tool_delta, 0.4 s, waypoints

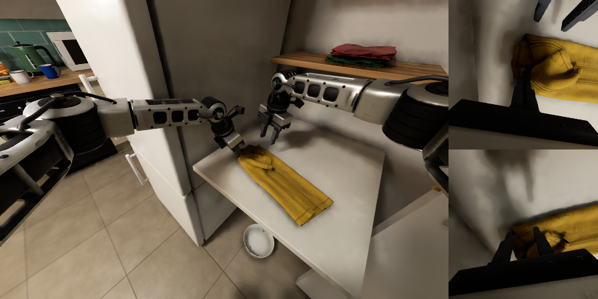R 167 337 469, -3 100 6, 51 7 -86, 41. L 51 372 428, 40 90 18, 49 -4 -87, 3. Base. Camera 1266, 0 65 76, 100 0 0

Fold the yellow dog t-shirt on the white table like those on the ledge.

R490481517496500500500 L499501500502502500502
